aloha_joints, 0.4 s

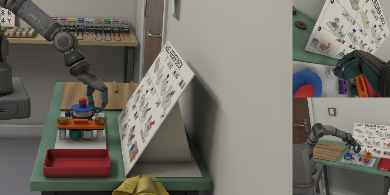R joints -73 -28 -124 110 -48 21 28, 331 -397 69, 0 0 -100, 64 -77 0, 9, tips 13 28 104, 20 50 105, 5 49 106. Torso joints 510. Base. Camera -42 -1750 541, 35 89 -29, 93 -35 5
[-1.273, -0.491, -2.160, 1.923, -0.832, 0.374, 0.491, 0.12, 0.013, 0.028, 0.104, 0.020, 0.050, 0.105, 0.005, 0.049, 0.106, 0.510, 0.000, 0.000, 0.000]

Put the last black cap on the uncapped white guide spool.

[-1.312, -0.499, -2.210, 1.935, -0.869, 0.342, 0.529, 0.00, 0.013, 0.038, 0.101, 0.019, 0.046, 0.104, 0.005, 0.044, 0.103, 0.510, 0.000, 0.000, 0.000]
